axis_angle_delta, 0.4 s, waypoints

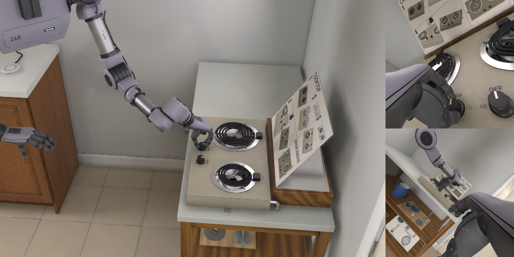R 249 -121 163, 27 34 -90, 42 81 42, 96, tips 15 -12 123, 26 105 124, 5 106 125, -16 106 122, -40 102 103. L 493 446 83, -1 3 -100, -26 -97 -3, 19, tips 15 -27 124, 22 -62 125, 5 -61 126, -12 -43 56, -28 -41 51. Base. Camera 1569 -406 1219, -63 47 -61, 59 81 1

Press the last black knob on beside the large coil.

right position: 0.0 0.0 0.0; thumb: 0.0 0.0 0.0; index: 0.0 0.0 0.0; middle: 0.0 0.0 0.0; ring: 0.0 0.0 0.0; little: 0.0 0.0 0.0
left position: -0.2 -0.1 2.2; rotation: 0.01 0.02 1.00 1.3; gripper: 2.1; thumb: 0.0 0.1 0.0; index: 0.0 -0.2 0.0; middle: 0.0 -0.2 0.0; ring: 0.0 0.0 -0.1; little: 0.0 0.0 0.0
base: 0.0 0.0 0.0
